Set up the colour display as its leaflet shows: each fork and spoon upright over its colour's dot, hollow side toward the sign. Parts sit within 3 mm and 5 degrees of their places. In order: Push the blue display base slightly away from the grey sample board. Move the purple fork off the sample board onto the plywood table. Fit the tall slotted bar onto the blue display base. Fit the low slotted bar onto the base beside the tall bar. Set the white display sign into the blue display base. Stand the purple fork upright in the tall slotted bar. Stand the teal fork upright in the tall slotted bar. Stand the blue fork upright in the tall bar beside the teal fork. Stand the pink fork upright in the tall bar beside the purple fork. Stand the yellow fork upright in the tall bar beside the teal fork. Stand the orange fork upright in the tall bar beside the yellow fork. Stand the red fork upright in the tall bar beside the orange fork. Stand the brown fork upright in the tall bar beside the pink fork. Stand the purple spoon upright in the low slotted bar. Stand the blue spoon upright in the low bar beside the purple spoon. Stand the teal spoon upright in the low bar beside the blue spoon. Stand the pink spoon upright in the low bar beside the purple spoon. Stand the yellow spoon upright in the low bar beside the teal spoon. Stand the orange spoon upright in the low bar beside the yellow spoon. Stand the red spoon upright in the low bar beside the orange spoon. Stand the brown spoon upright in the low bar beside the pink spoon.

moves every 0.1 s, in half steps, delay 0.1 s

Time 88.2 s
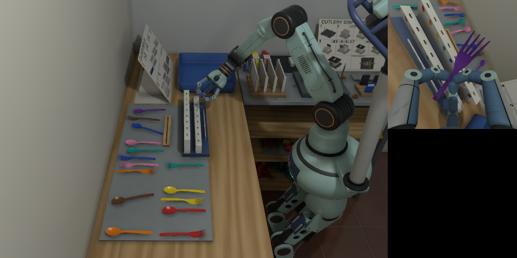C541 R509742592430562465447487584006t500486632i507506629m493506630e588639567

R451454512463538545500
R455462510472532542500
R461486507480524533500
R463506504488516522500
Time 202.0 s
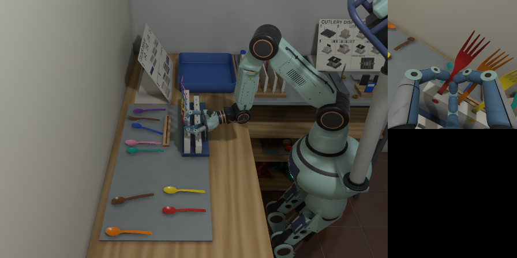C541 R492745541403516481482503598006t500486633i507506630m492506630e565649545

Rt500497500i508502502m493502502
hold
Ri501501500m498501501
hold
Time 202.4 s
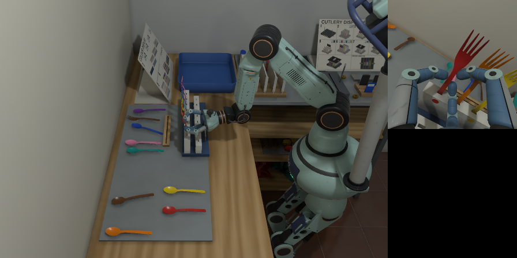C541 R492745541403516481482503598018t500483633i515508632m486508632e565649545

Rt500501500
Rm501500500
hold
R500500500500498500500
R507498501
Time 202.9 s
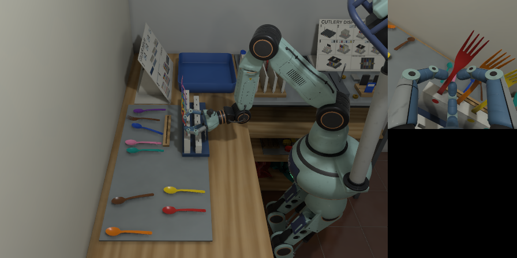C541 R492745541403516481482503598019t500483632i515509632m485509633e565649545

R520496502
R530492495496496496500
R533490482488490492500
R533488459482480484500
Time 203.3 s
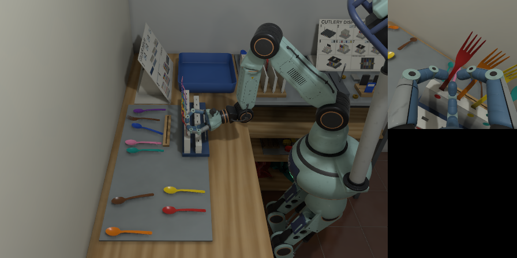C541 R495744541404517479480504598018t500483632i515509632m485509633e566647546

R528490438476468473500t500497500i502501500m497501500
R526496420473460461500t500495500i504502500m495502500
R527502410476456450500m496502500
R517510409488456442500
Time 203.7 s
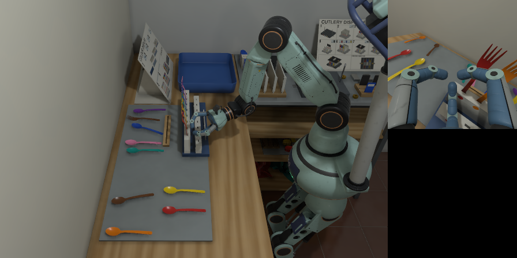C541 R502742528415529456463526589022t500481632i516510632m483510632e573640544

R500516415502458439500
R471520426517462444500
R441522437530468454500
R418524453540476466500
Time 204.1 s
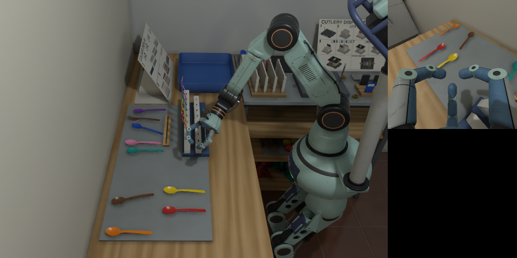C541 R502746508450557435453545576028t500478632i519511632m481511633e576636536

R403524472544484476500
R397528499546492483500
R396532526546500489500
R401534553539508490500
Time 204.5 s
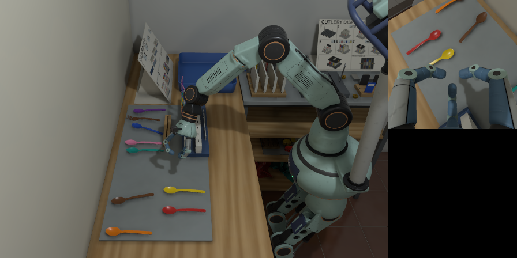C541 R483753503473584452451531581028t500478632i519511632m481511633e566644527

R409536571534514490500
R418540588529522489500
R427540599525530488500
R433540607519538488500
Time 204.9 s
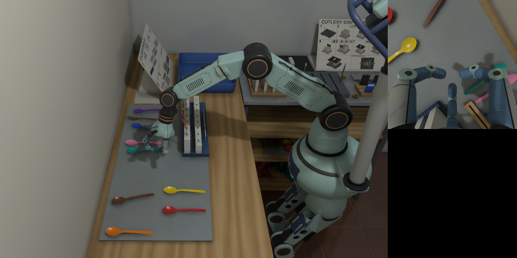C541 R463761518478595477460512591028t500478632i519511632m481511633e554660527

R440538608515542492500
R450536604510544495500
R459530588506540500500
R470522568504532501500
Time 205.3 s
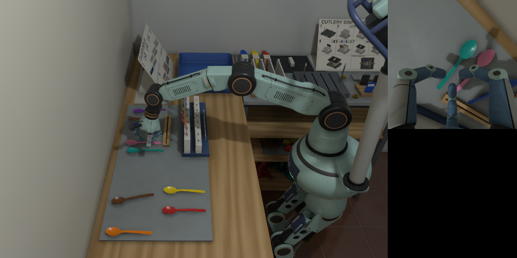C541 R450768540480598494489504599028t500478632i519511632m481511633e545682533

R482514543501520501500
R491508524501512501500
hold
hold
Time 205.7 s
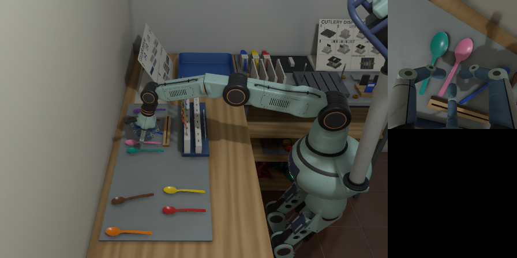C541 R445772551480598500506502600028t500478632i519511632m481511633e542695537

hold
B500498500
B500494500
B500487500
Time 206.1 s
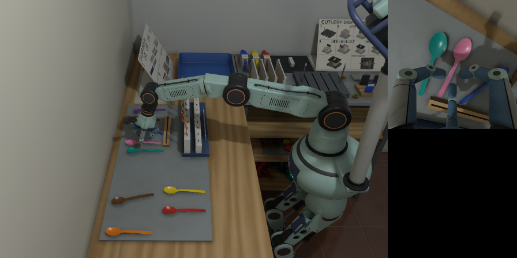C541 R445772551479598500507501600028t500478632i519511632m481511633e542695537

B500481500
B500476500
B500472500
B500469500
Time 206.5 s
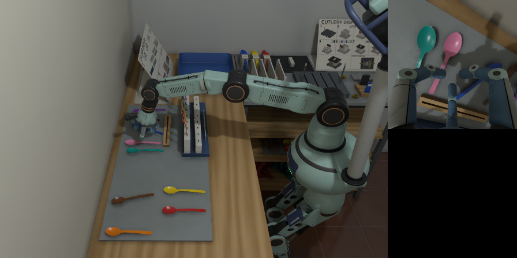C541 R445772557479598500507501600028t500478632i519511632m481511633e543695545

B499467500
B499465500
B500464500
B500465500
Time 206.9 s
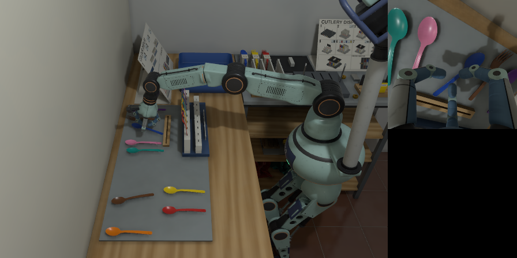C541 R446772573479598500507501600028t500478632i519511632m481511633e543695559

B500467500
B500470500
B500473500
B500477500
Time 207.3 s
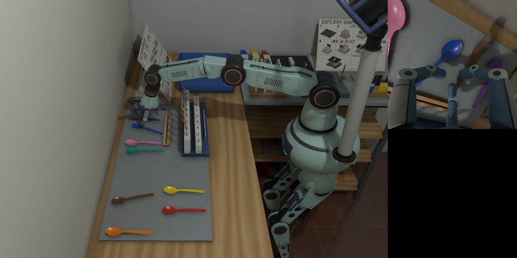C541 R446772588479598500507502600028t500478632i519511632m481511633e543695574

B500483500
B500488500
B500494500
hold
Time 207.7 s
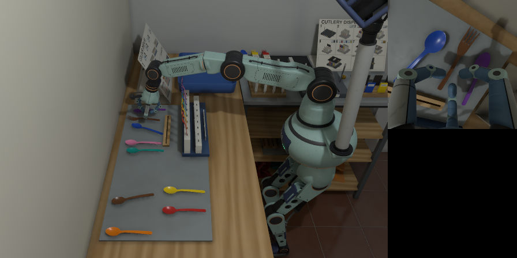C541 R446772596479598500507502600028t500478632i519511632m481511633e543695582

hold
hold
hold
hold
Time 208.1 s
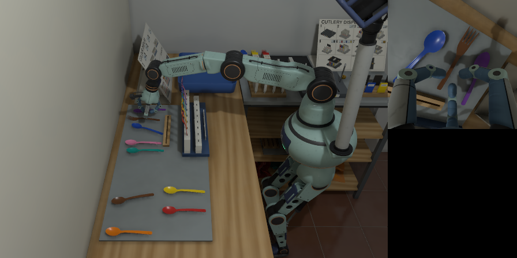C541 R446772596479598500507501600028t500478632i519511632m481511633e543695582

R501522501
R502540504
R500538503
R499524501
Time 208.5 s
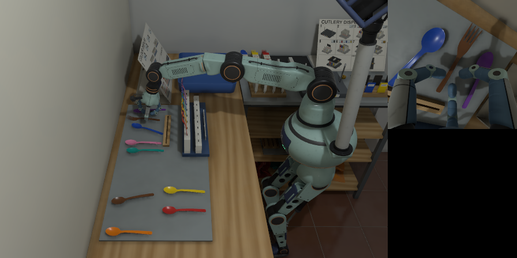C541 R446776596479598500507501600028t500478632i519511632m481511633e543697582

R500516500
R500512500t500506500i496498500m504498500
R500506500
R500504500i496498500m504498500
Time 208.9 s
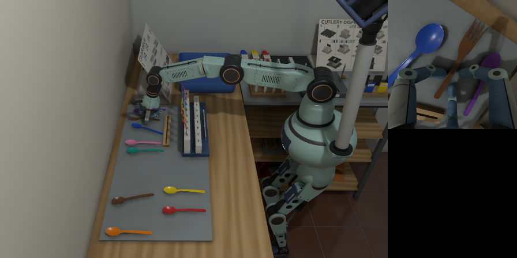C541 R446780597479598500507501600026t500479632i519511632m482511632e542700582

R500504500t500503500i496498500m504498500
Rt500500499i498499499m501499499
Rt500502498i496497497m503498498
Rt500502498i496498497m503497498
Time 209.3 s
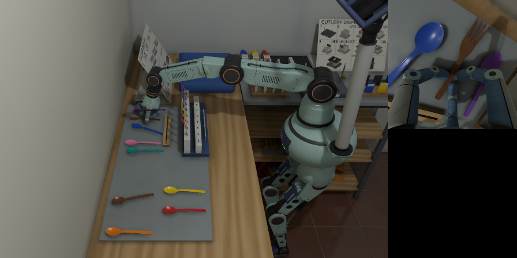C541 R446780597479598500507501600016t500484632i514508632m487508632e542700582

Rt500503499i496498498m504497498
hold
R503500506500496500500i500499501m501499500
R506500514500490500500
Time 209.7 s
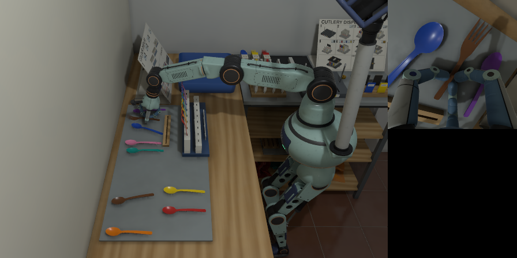C541 R446781597479598500507501600011t500485631i511507630m489507630e542700582

R509500522500486500500i500499500m501499500
R511502527499482499500
R516502526500482497500
R522502523500486497500
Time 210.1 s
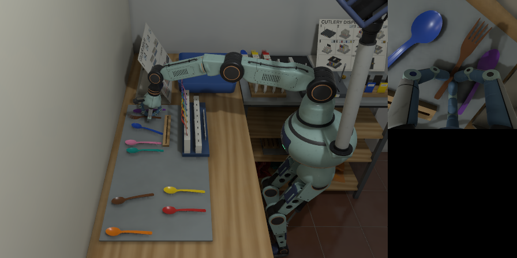C541 R448781601480598498496502600011t500485632i510507630m489508631e543698585

R529500516500492497500t500503499i499499500m502498499
R534502510500498494500m501498499
R536502506501502493500
R537502504501502490500
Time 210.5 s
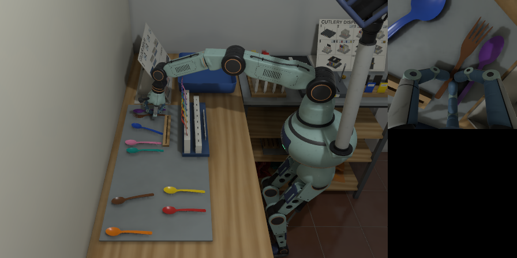C541 R454781604482598496490502599010t500486632i510507630m490507631e545691588

R534504505502502489500m501498499
R528504505501500490500
R524504503501500490500
R520504502501500490500
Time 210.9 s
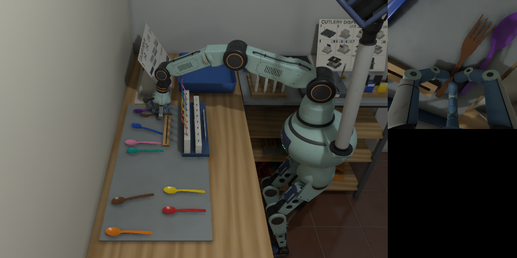C541 R461781605489599497491502600010t500486632i510507630m490508631e546685588

hold
R503502500
Rt500500499i502500501m499499500
Rt500496500i506502502m494501501
Rt500493501i509504502m491503501
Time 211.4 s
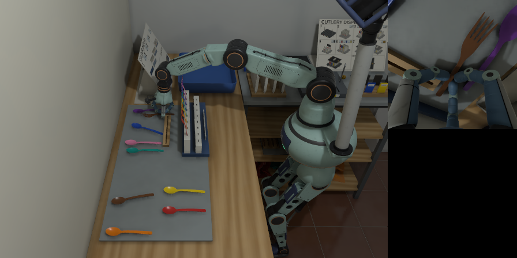C541 R464781606493600498491502600010t500485632i510507630m490508631e546685588

Rt500493502i509504502m491503502
Rt500495501m494503502
Rm495503502
R500502500t500499500i501500500
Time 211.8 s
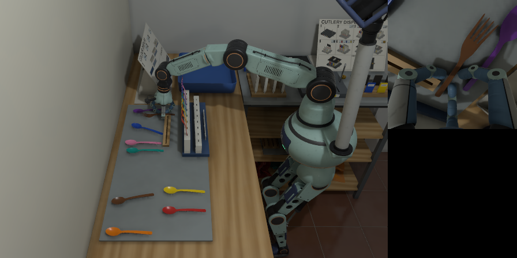C541 R464781606493600498491502600026t500478633i519511632m482510632e546685588

hold
R500496500
R497490500m497502502
R492482500m499501501
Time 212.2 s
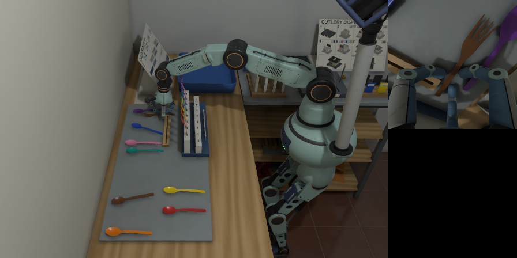C541 R464780605493600498491502600030t500477633i520511633m479512633e546685588

R487478499499500499500m501499500
R483480498m502499499
R483484498499500499500
R486490498497500497500
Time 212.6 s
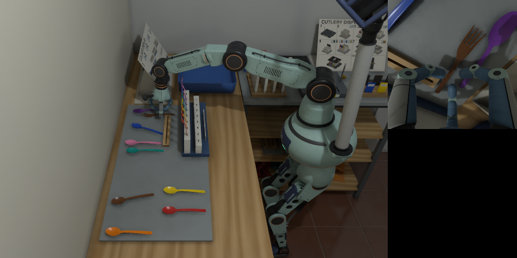C541 R461776605494600497491502600030t500477633i520511633m480512633e545687588

R487494499
hold
hold
R500500500
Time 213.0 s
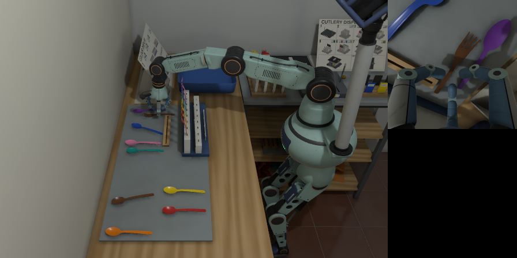C541 R459775605495600496491504600029t500477633i520511633m480511632e544693588

hold
hold
R500510500500502500500
R500520503
R500522503
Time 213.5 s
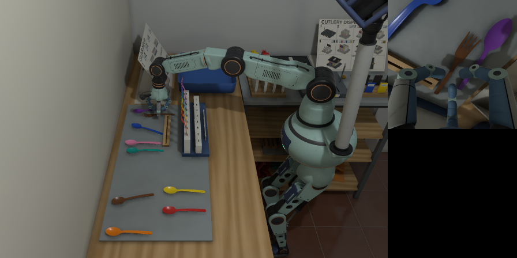C541 R459776605495600496492504600029t500477633i520511633m480511632e544693588

R499518501
R500514500
R500512500t500505500i496498500m504498500
R500508500
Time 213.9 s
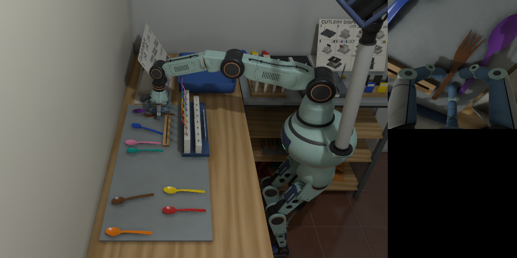C541 R459780605495600496492504600029t500477633i519511633m480511632e544696588

R500506500i496498500m504498500
Rt500504500i496498500m504497500
Rt500504500i496498500m504498500
Rt500504500i496498500m504498501
